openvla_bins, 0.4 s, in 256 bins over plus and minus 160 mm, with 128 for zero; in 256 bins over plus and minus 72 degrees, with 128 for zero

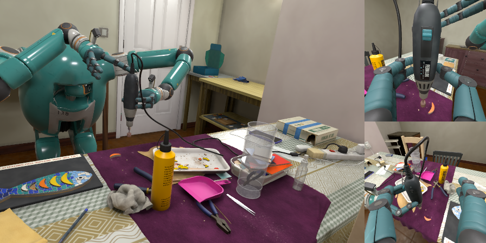R -222 -165 844, 76 60 -25, -47 24 -85, 126, tips 0 -75 146, 12 74 147, -12 74 147. L -176 -70 897, -43 24 -87, -90 -23 38, 39, tips 0 28 145, 12 -29 147, -12 -28 146. Base. Camera 450, 11 -94 -32

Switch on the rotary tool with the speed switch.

144 142 121 128 128 128 255 128 128 128 128 128 128 128 128 128 128 128 128 128 128 128 48 128 128 128 128 128 128 128 128 128 128 128 128
